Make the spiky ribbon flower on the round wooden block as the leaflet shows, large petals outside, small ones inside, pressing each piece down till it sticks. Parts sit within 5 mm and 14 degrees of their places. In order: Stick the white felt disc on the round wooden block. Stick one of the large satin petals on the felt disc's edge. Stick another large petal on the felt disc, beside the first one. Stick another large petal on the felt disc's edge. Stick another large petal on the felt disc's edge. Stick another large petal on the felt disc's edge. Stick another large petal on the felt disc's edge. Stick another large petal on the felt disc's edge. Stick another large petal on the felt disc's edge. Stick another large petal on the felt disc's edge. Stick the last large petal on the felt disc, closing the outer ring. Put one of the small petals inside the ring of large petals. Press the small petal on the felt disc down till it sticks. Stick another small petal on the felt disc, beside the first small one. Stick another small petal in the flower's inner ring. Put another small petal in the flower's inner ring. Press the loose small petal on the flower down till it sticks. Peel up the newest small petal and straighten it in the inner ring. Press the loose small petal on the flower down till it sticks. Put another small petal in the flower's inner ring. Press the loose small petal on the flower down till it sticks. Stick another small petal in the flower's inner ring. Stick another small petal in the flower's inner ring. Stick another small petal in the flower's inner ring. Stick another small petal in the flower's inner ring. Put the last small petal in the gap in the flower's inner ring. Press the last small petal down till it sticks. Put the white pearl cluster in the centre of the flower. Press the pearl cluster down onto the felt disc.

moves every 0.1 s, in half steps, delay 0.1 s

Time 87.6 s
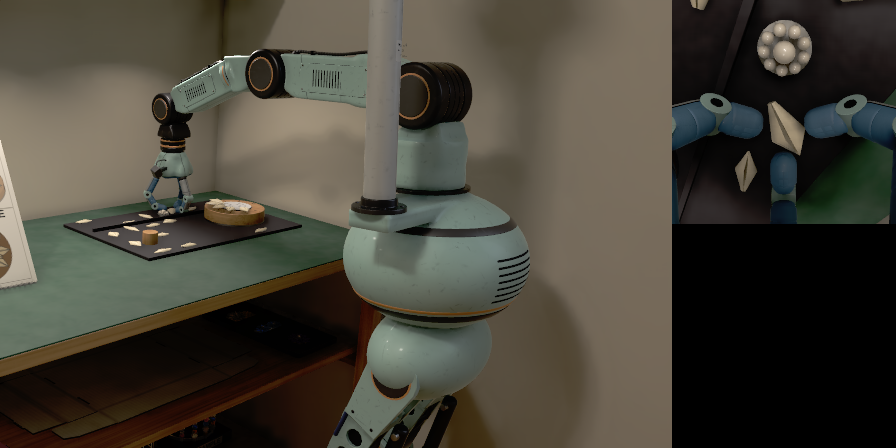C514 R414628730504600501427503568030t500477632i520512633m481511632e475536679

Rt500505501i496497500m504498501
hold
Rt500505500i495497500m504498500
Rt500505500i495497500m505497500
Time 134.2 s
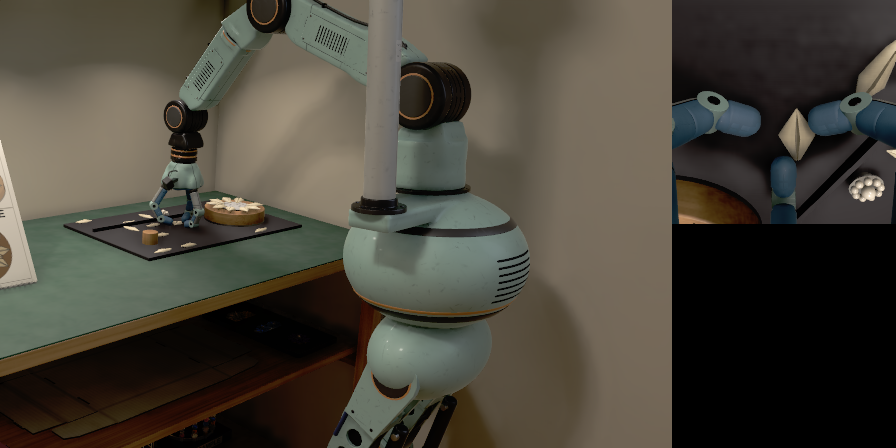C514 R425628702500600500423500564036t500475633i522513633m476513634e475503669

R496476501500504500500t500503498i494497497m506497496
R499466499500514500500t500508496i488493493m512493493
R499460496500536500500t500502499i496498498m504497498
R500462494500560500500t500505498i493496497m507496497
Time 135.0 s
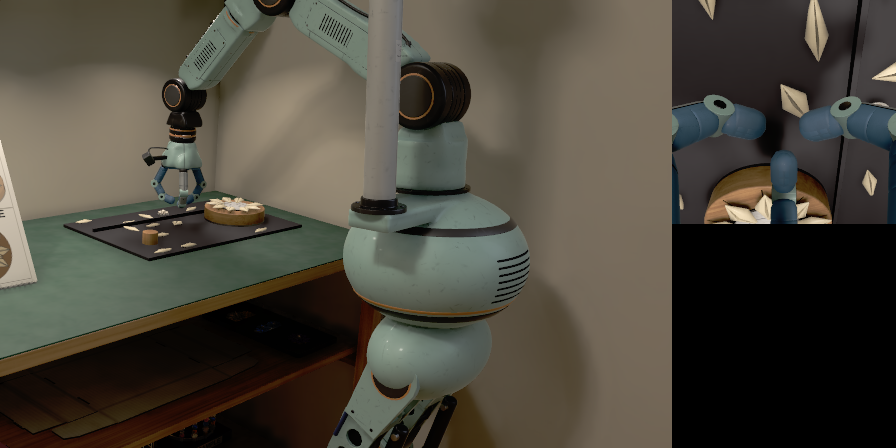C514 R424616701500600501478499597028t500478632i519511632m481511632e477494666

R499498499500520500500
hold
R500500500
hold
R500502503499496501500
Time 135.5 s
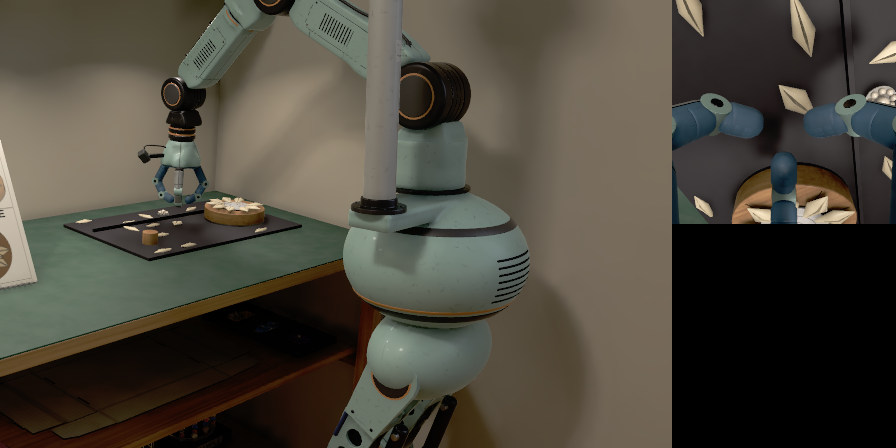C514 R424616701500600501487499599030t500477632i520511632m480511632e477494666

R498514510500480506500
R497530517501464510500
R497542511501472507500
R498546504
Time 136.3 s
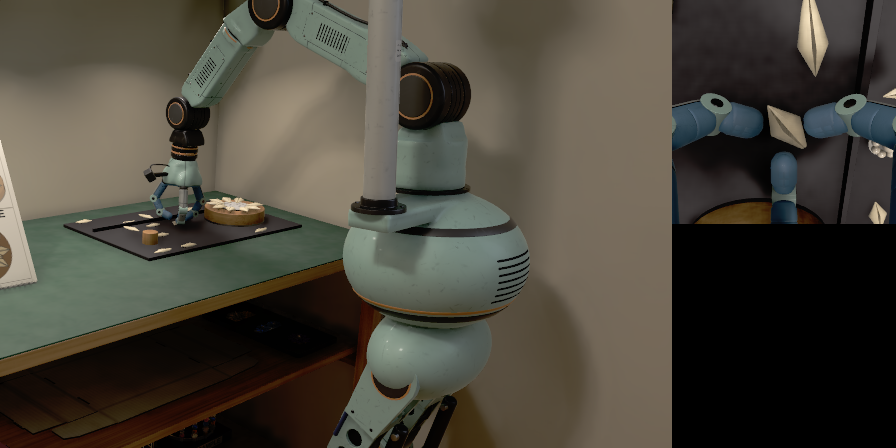C514 R423628703495600500468498595030t500477632i520511632m480511632e475502670

R500506500
hold
hold
Rt500505500i496498500m504498500
hold
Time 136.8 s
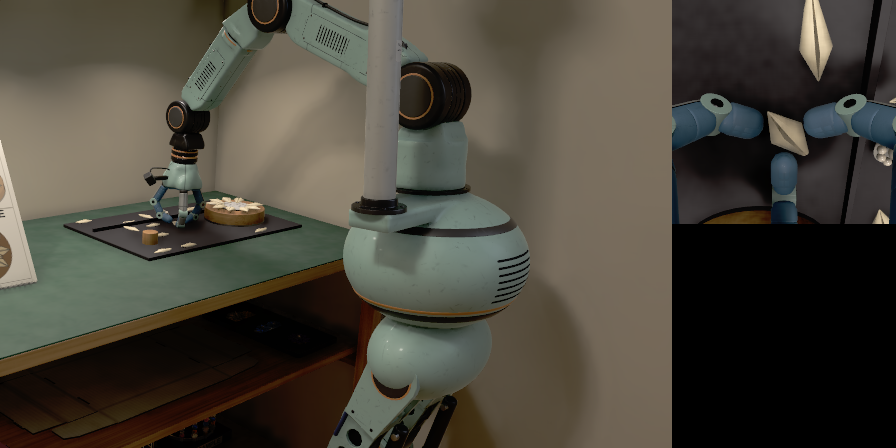C514 R423629703495600501468498595030t500477632i520511632m480511632e475503670

Rt500505501i496498500m504498501
Rt500503501i496498500m503498501
Rt500498501i496498500m504498501
Rt500500499i498499498m502499499
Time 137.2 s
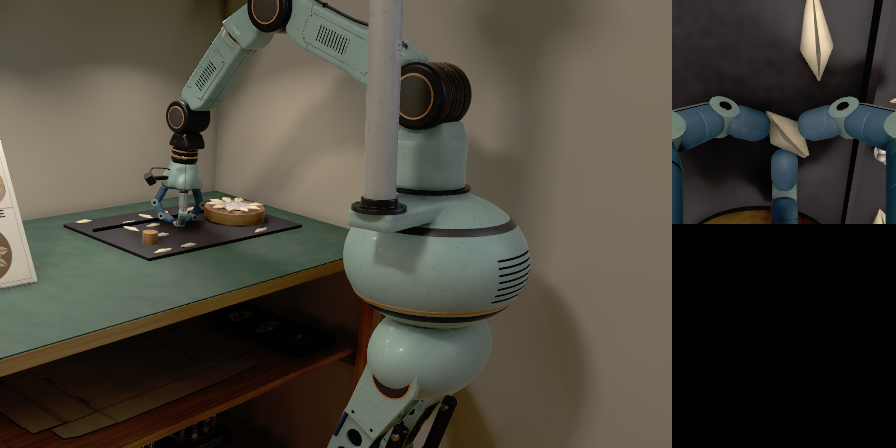C514 R423628703495600501468498595021t500482633i516509633m484510633e475503670

Rt500501498i497498497m503498497
hold
hold
Rm502499500
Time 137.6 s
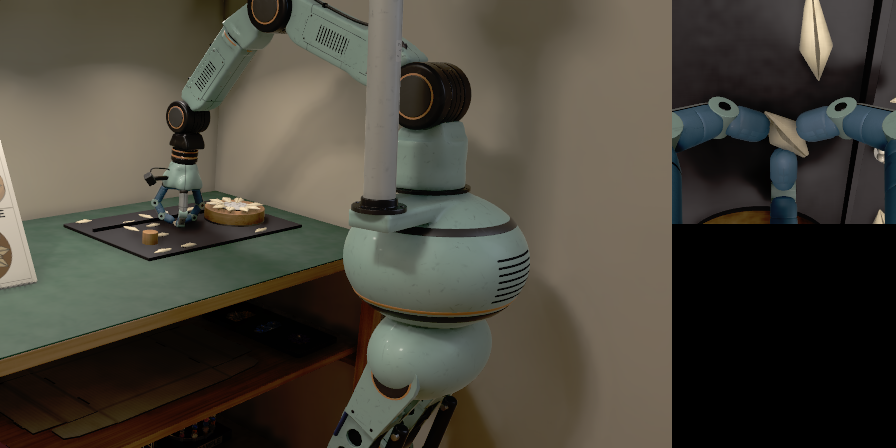C514 R423629703495600501468498595020t500481632i515508632m484509631e475503670

hold
hold
R500492500
R500482500
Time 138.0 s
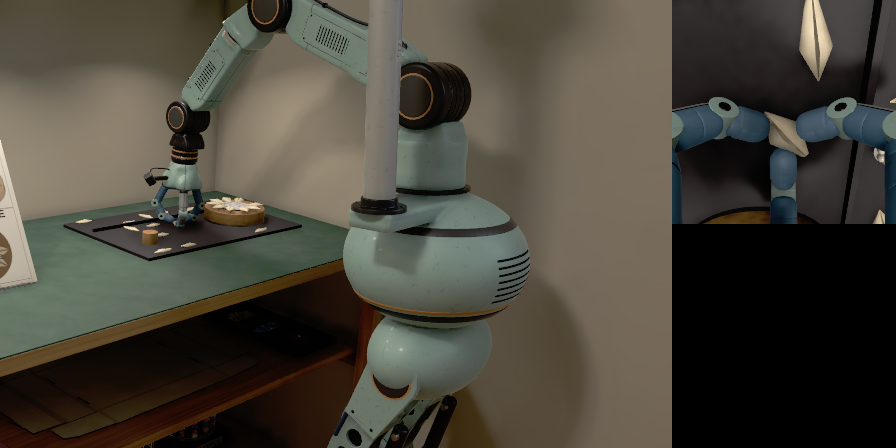C514 R423629703495600501468498595020t500481631i515508632m484509632e475503670

R503470503t500501500i498499499
R506464506500496500500i499499500m501500499
R517460515500478497500
R528458523503456494500
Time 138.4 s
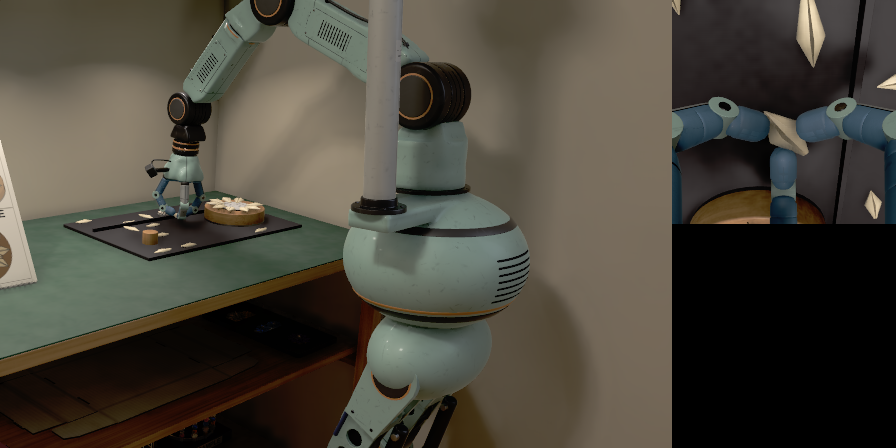C514 R424622704495600501465498594020t500481632i515508632m484509632e478497670

R537462533504436493500t500502500i497498499m502499499
R543472539504422493500
R546480542504416493500t500502499m503498499
R547486541503416492500t500503498i496497498
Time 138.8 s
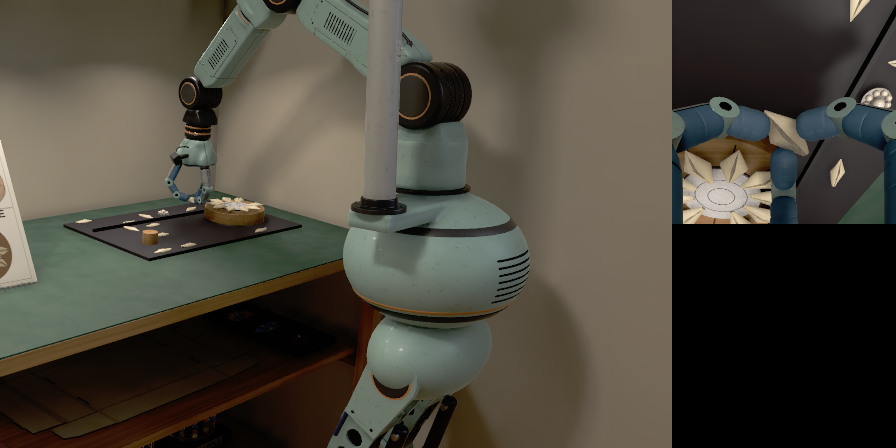C514 R431615711498600502429498570020t500482633i515508633m485509632e482492671

R546490539502416490500
R546494542502414490500
R544498541502414490500
R546500539500414489500
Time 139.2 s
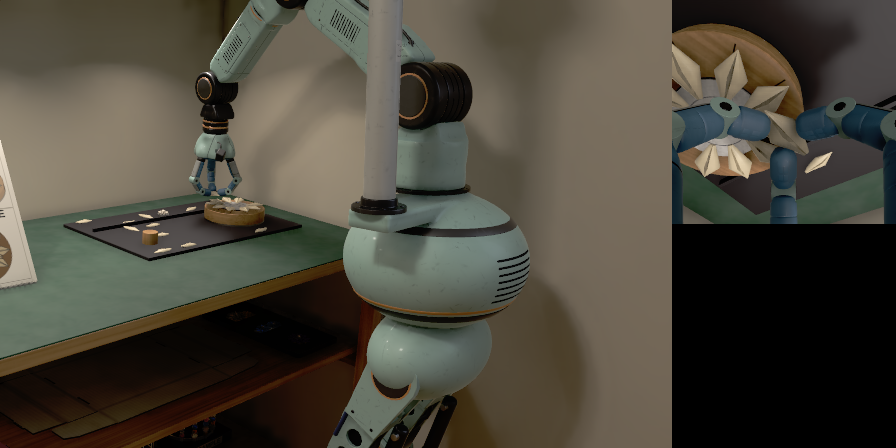C514 R443612721503600504400503505020t500482632i515508633m485508632e488490676

R544502538499414490500
R541502538497414489500
R540504536497414489500
R537504533497414489500
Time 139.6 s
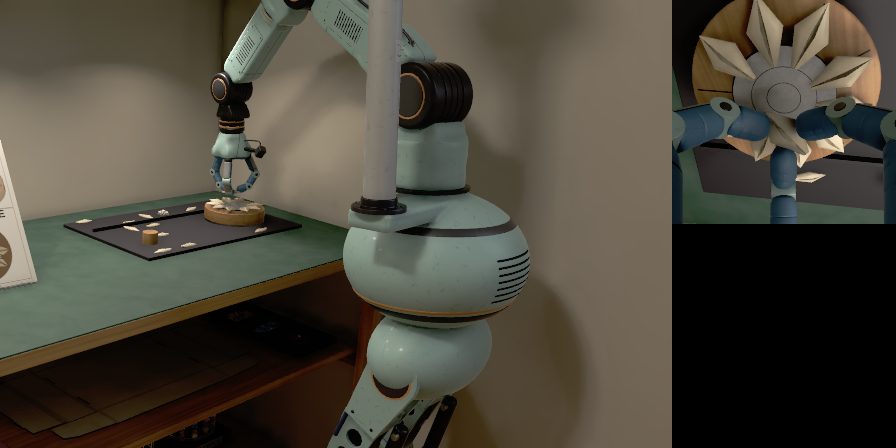C514 R452613729508600505418509444020t500482632i515508633m485508632e491491680

R533504529496420487500
R525504523495428489500
R515502516496444493500
R508502506497462494500
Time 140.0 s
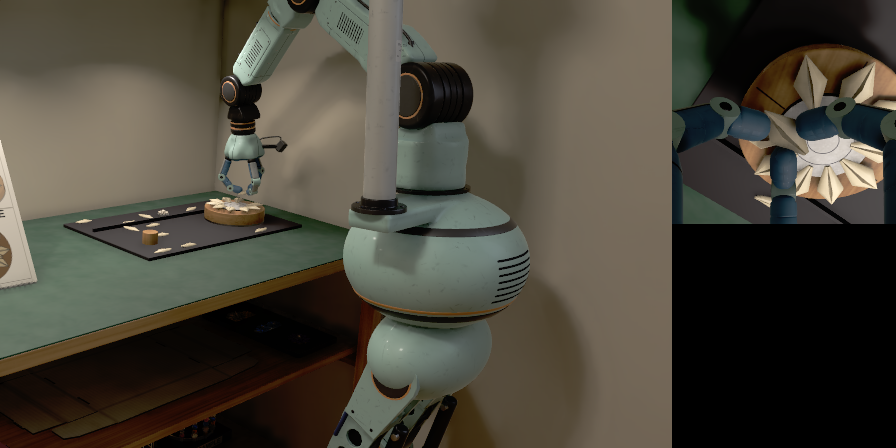C514 R459614735512599507462511408020t500482632i515508633m485508632e493492683

R504500502500480497500
R500500500
hold
hold
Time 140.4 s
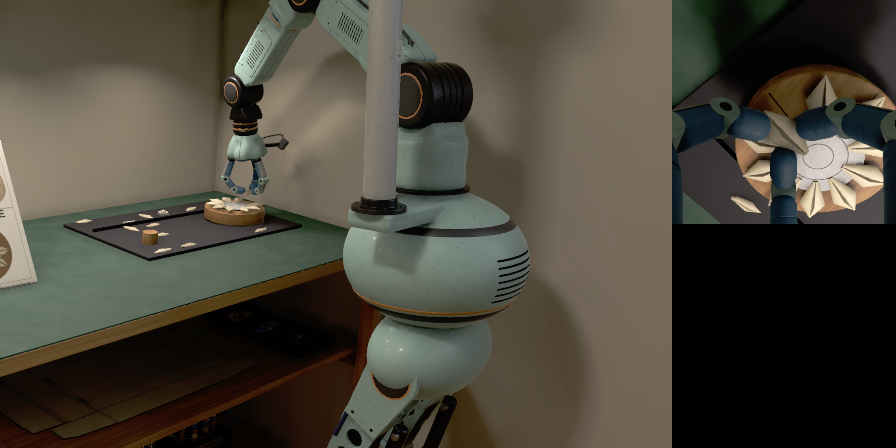C514 R459614736512599508475511404020t500482632i515508633m485508632e493492683

R499510501500504500500i496496497m504498497
R499520501500508500500
R499522501
R499516501t500504498m504498498
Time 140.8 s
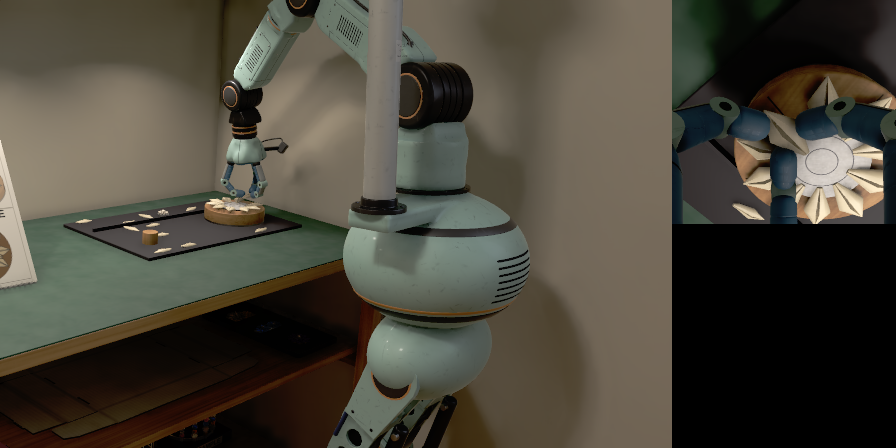C514 R459617736513599507471511405019t500481633i516508633m485508632e492495684

R500512500
R501508499t500503499i497498498m503499499
R500504500t500501499i499499499m501500499
Rt500499500i501500500m499500500
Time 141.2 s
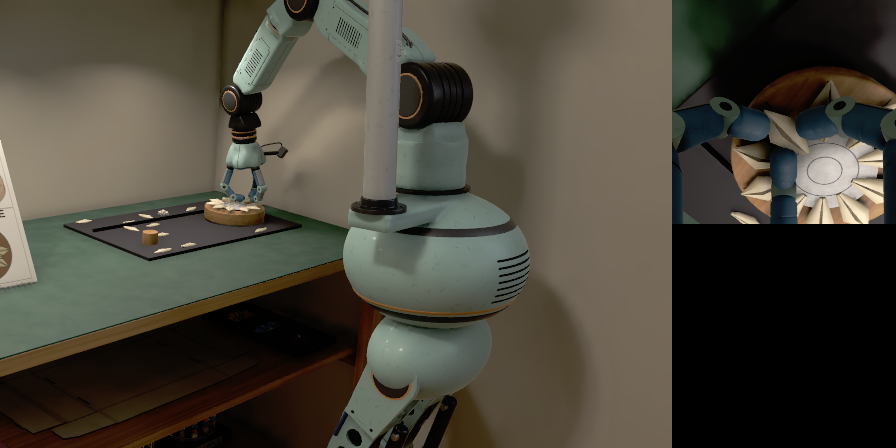C514 R459619736513599507471511405020t500482633i516508633m485508632e492496684

Rt500497500i502501500m498501500
hold
Rt500499500m498501500
hold
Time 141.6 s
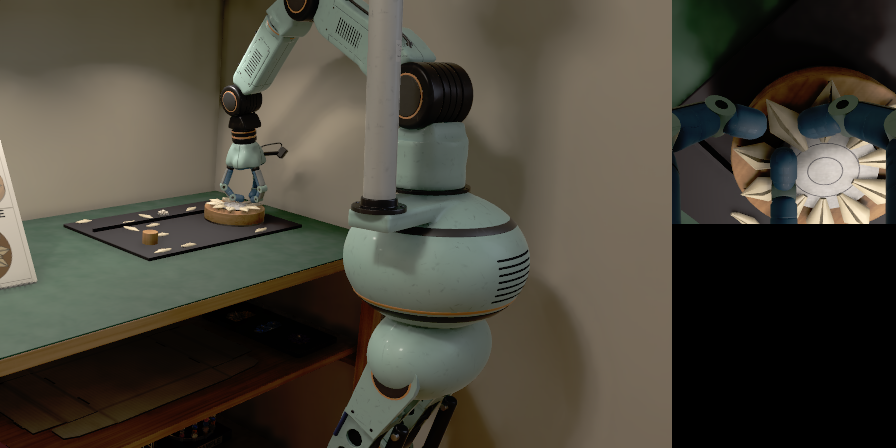C514 R459619736513599507471511405023t500479633i518509633m484509632e492496684

Rm498501500
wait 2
R501492499t500498500i502501500m497501501
R503484500500496500500
R503488500499476499500i502502500
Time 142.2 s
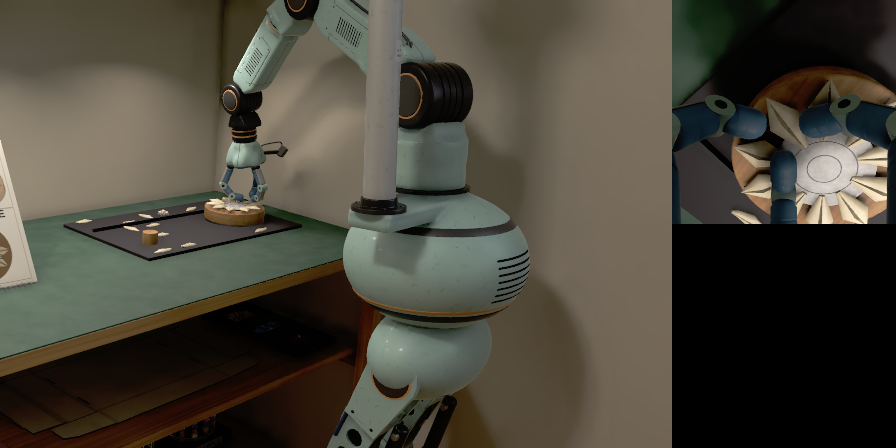C514 R459617736512599508473511404027t500478633i519509633m481510632e492495684

R501498501497454497500m500501501
R503502503497442497500i500501500
R503500503499440499500
R503500503499440499500
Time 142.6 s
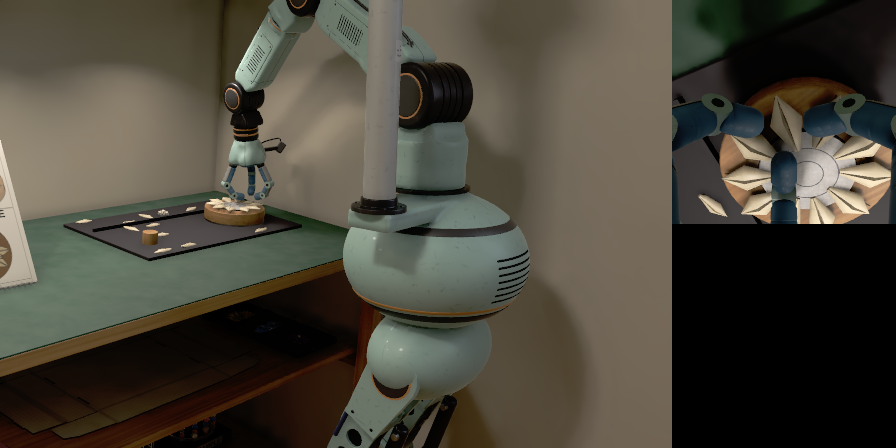C514 R460617736510599510512509401029t500477633i520511633m481511633e493493683

R503502503497446497500
R501506501497466497500
R500510500
R500510500
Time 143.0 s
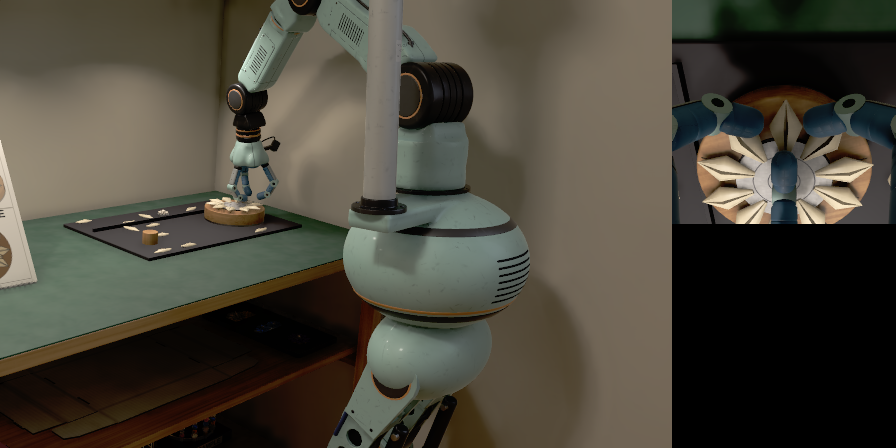C514 R460618737509599511538507408029t500477633i520511633m481511633e493493684

R500508500
hold
hold
Rm499500501
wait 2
R500494500m498500501
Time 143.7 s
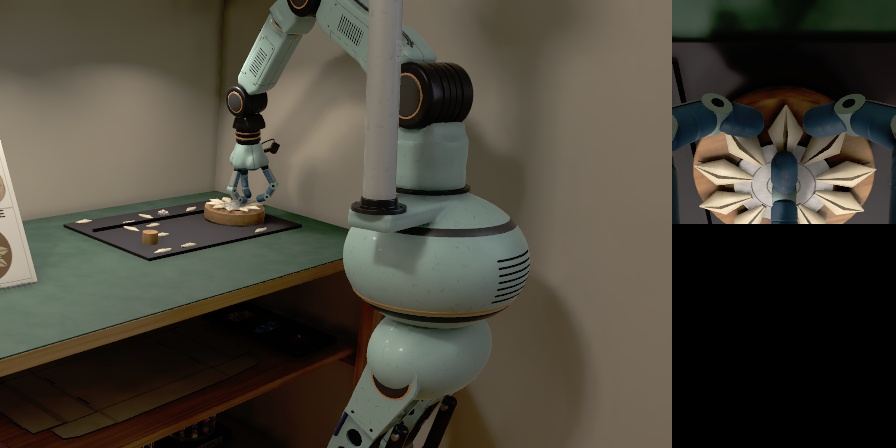C514 R460619737509599511537507408029t500477633i520511633m481511632e493494684

R500484500
R499476501m499500501
R494472500497500503500
R480468502493500507500m501500500
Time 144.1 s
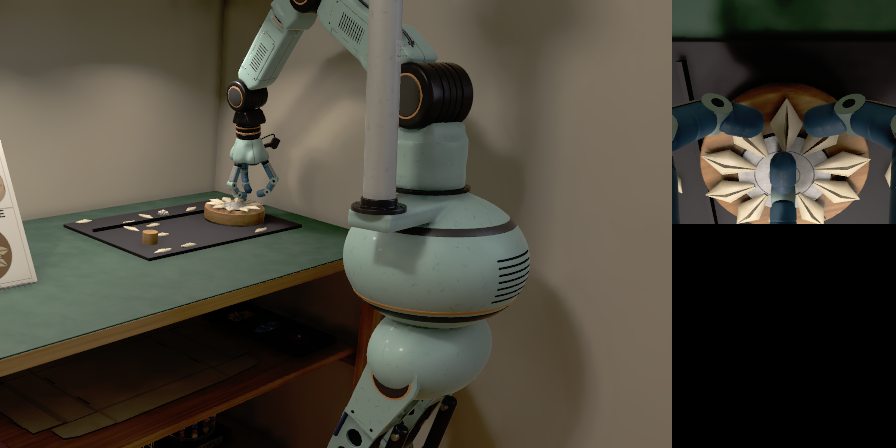C514 R460614737508599510537507407030t500477633i520511633m480511633e494491683

R467466503487500510500
R469480502486500511500
R477494502487500510500
R487500501493500507500
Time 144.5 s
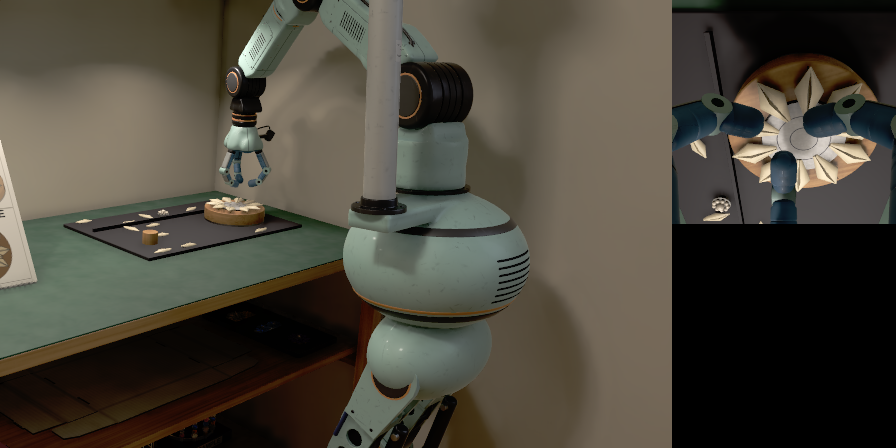C514 R453610737501600501537501407029t500477633i520511633m481511633e495492684

hold
R500500500
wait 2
R500498500
Re503506494
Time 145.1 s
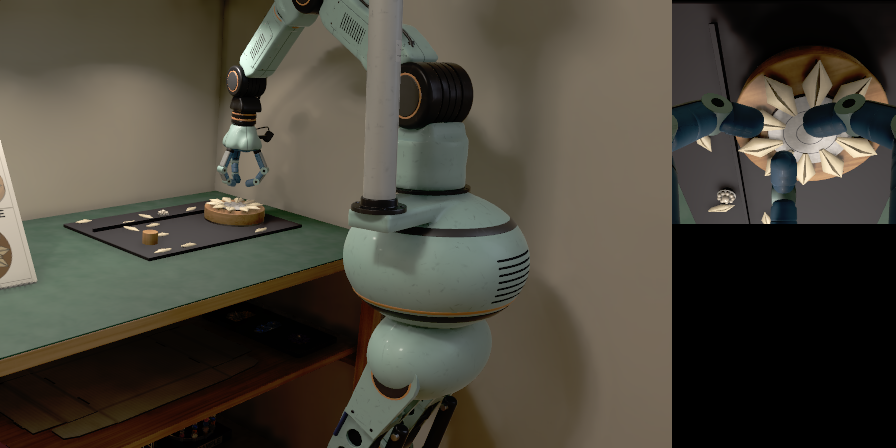C514 R453610737500600500537500407029t500477633i520511633m481511633e495492684

R499498501e506514492
R501498499e509520489
Re512518486
Re512524486
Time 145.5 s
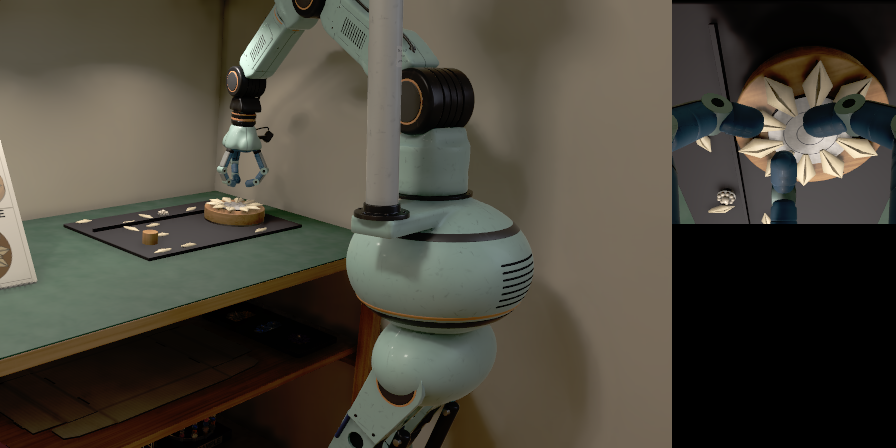C514 R453610737500600500537500407029t500477633i520511633m481511633e497495682

Re512526486
Re512528486
Re512528486
Re512530486
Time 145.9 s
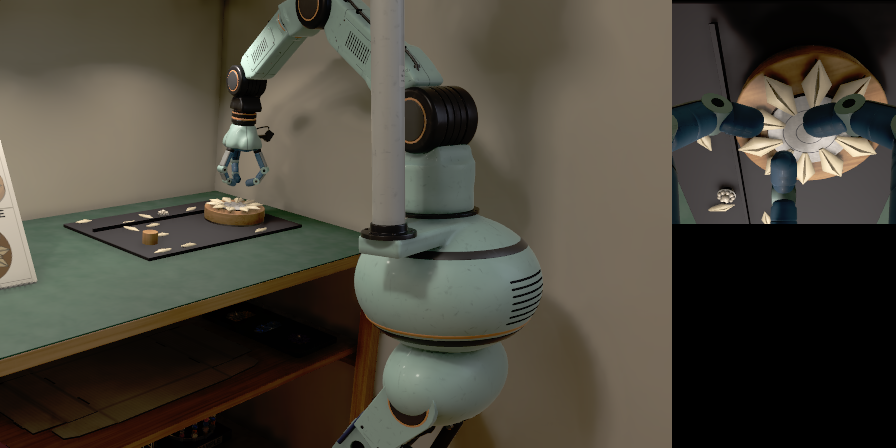C514 R453609737500600500537500407029t500477633i520511633m481511633e499502679

Re510528488
R500500500e509528489
Re509528489
Re507528490
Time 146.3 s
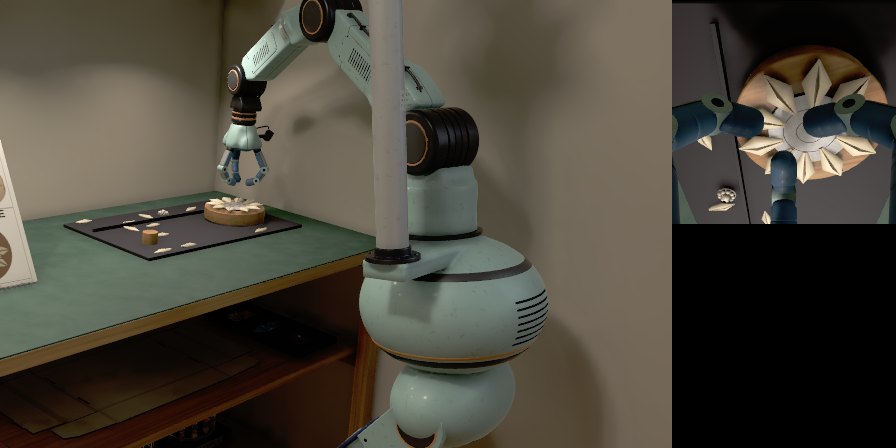C514 R453610737499600500537500407029t500477633i520511633m481511633e501508676

Re506526492
R500502500e504522493
Re504518496
Re503514497
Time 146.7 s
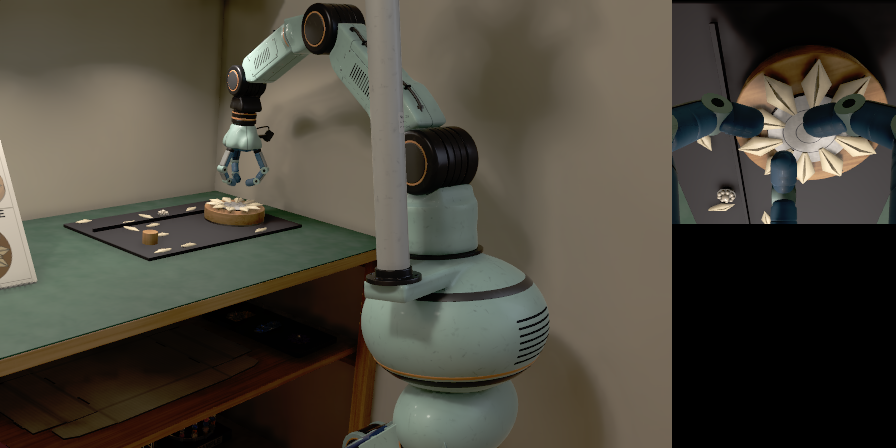C514 R453609737499600500537500407029t500477633i520511633m481511633e503512675

hold
R500502500e501508499
hold
hold
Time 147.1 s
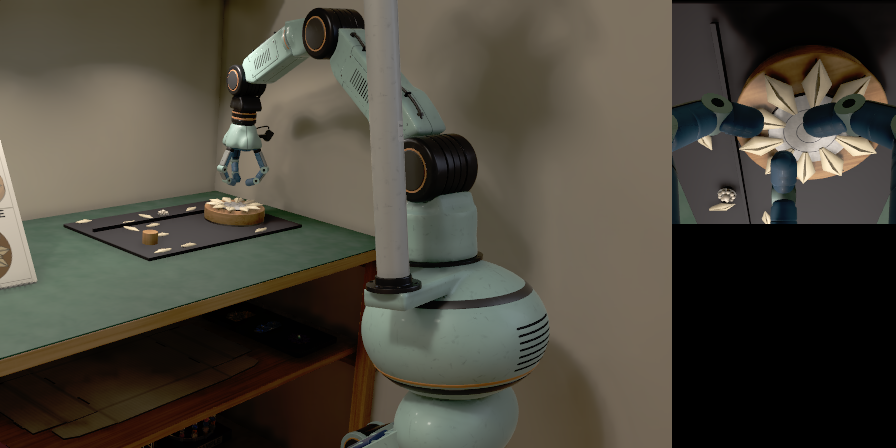C514 R452609737499600500537500407029t500477633i520511633m481511633e503514674

hold
hold
hold
Ri500501500
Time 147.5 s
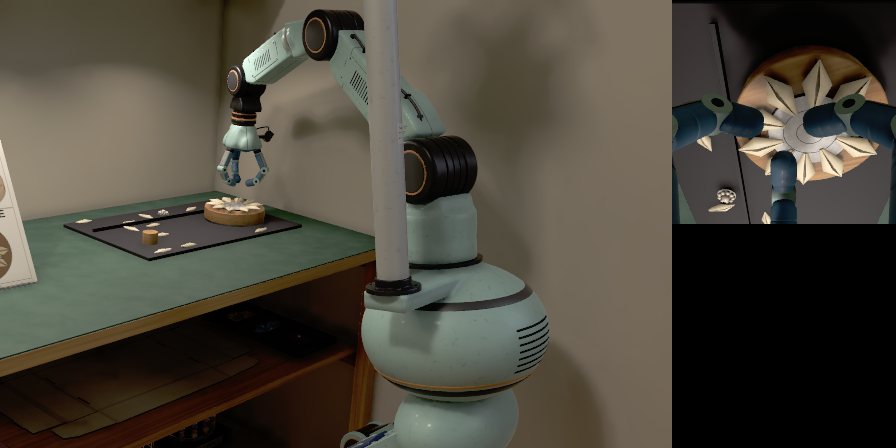C514 R453610737500600500537500407029t500477633i520511633m481511633e503514674

Rt500494506i506504506m494504506
Rt500478513i522513514m478513514
Rt500458515i537521515m463521515
Rt500454508i543525507m457525507
Rt500465501i529517501m470517501
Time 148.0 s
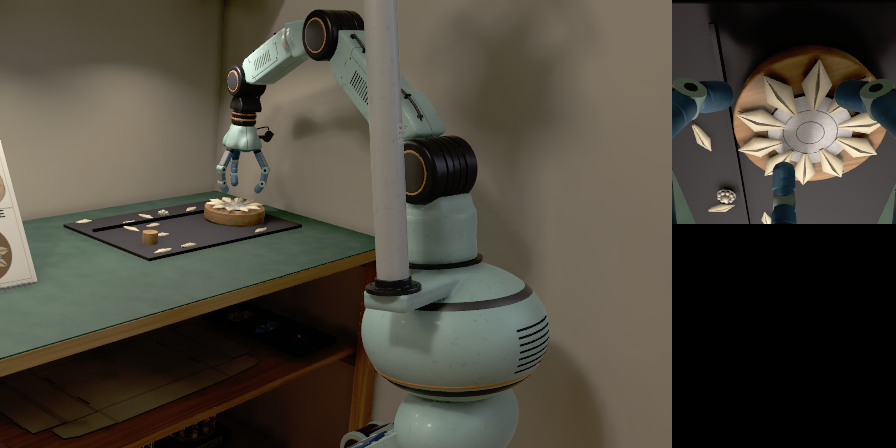C514 R453610737500600500537500407109t500438649i554531650m446531650e503514674

Rt500480497i517510497m483510497
hold
hold
Rt500499500
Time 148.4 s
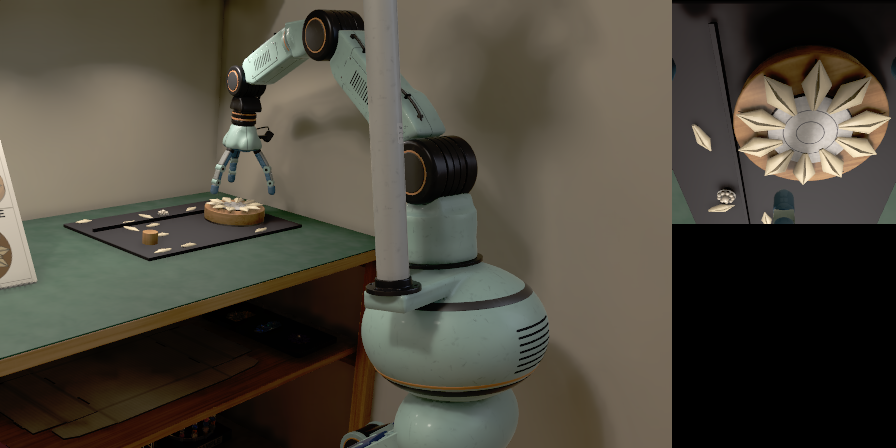C514 R453610737500600500537500407142t500418646i570541647m430540647e503514674

hold
Rt500506501i495497500m505497500
R501496499t500513500i490494500m510494500
R501492499i490494500m510494500
R503488494t500509499i491495499m509495499
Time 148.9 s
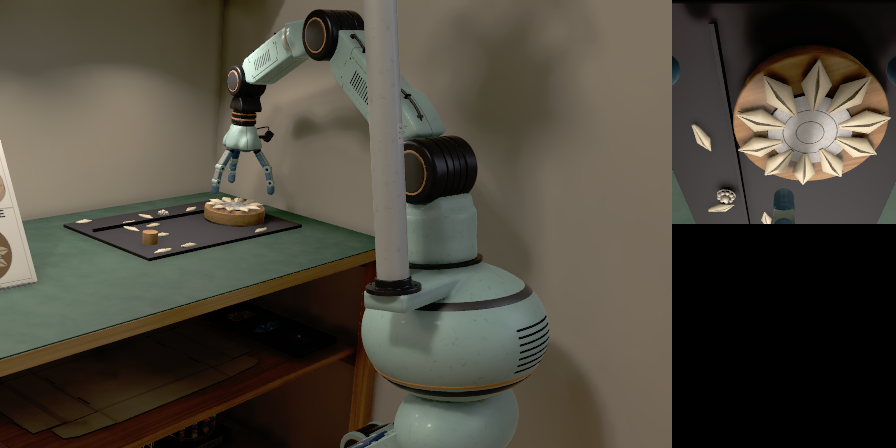C514 R453609737499600500537500407130t500427647i563536647m437536647e503513674

R504488490501502499500t500506500i491495500m509495500
R507488485503506497500t500505500i490494500m510494500
R510490479504512499500t500505500i490494500m510494500
R513492473506514500500t500507500i490494500m510494500
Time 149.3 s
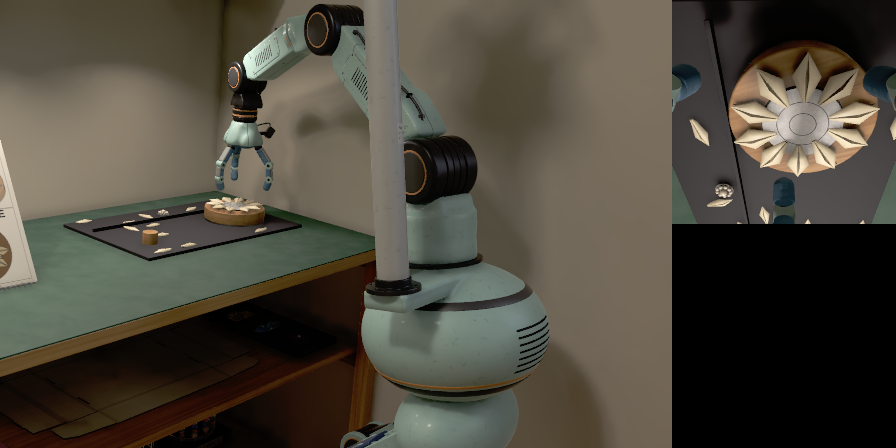C514 R454607734501600502534501406107t500436647i552530647m448530647e505509671

R518494469507516499500t500508500i490494500m510494500
R521496464509520497500t500508500i490494500m510494500
R519498459509522497500t500508500i490494500m510494500
R521500458509522497500t500509500i489494500m511494500
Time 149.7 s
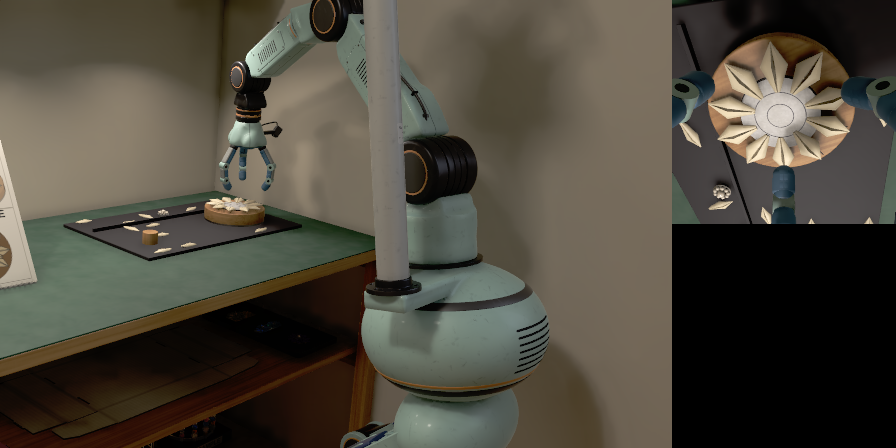C514 R458606728502600507523506403085t500444647i541524647m459524647e507503666

R522504457510522499500t500509500i489494500m511494500
R524504455511522500500t500511500i489494500m511494500
R524504455510524499500t500512500i489494500m511494500
R522506457510524499500t500512500i489494500m511494500
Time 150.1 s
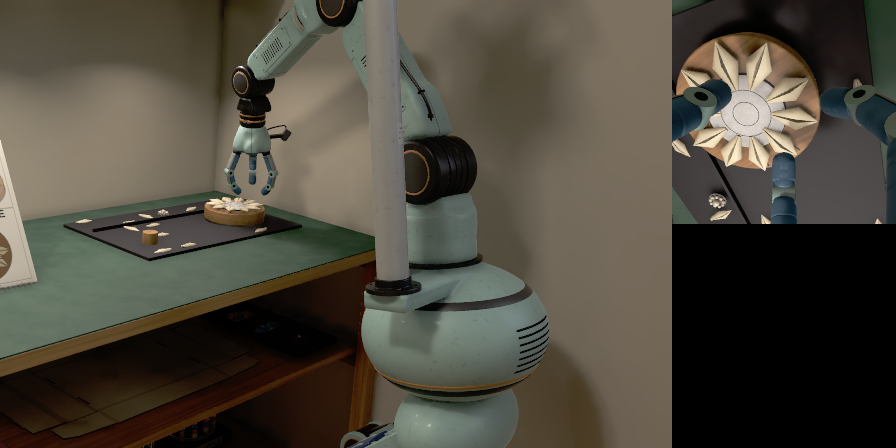C514 R463606718504599515504515401055t500457647i527516647m473516647e511494656

R521506458511524500500t500512500i489494500m511494500
R521506461510522502500t500513500i495497500m505497500
R519506465510520502500t500513500i495497500m505497500
R513506471508518500500t500512500
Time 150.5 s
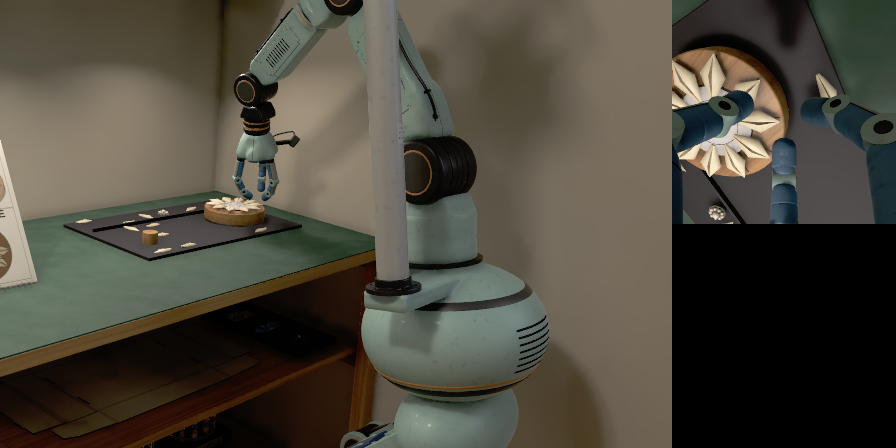C514 R468607709507597523486523404029t500473647i517510647m483510647e513490650

R510506476508518500500t500507497i487492494m512493494
R510504482507514502500t500504500i499499500m501499500
R509502486506512503500
R503502492504510502500i505503502m495503502
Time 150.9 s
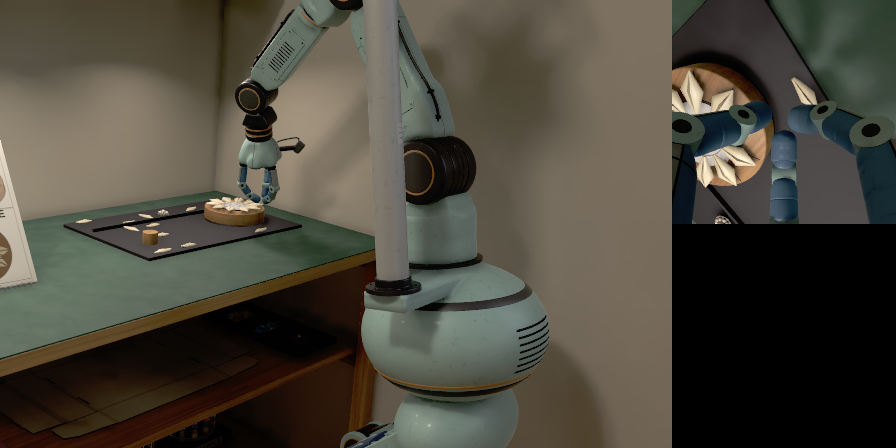C514 R471608705509596528475529408012t500482646i511506645m489506645e514488647

R502502496503506500500
hold
R500500500
hold
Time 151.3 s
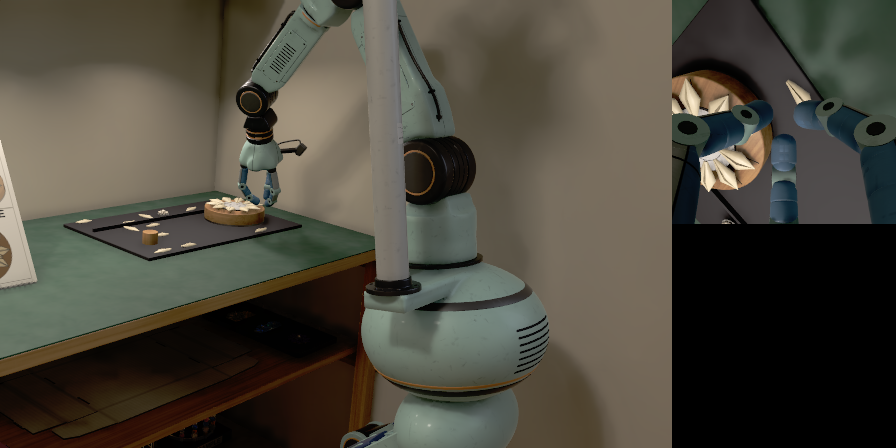C514 R471609704509595529471531409018t500483647i514508646m485509646e514488647

hold
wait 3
R499500499498512504500
R494500497498526510500
R487498495497540514500
